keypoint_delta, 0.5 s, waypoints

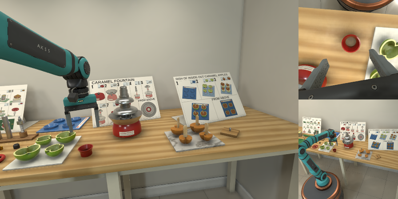R -269 218 570, 0 100 0, -92 0 -40, 87. Base. Camera 337, -1 21 98, 100 6 0

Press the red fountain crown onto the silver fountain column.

R493548491500500500500500500 B500500500
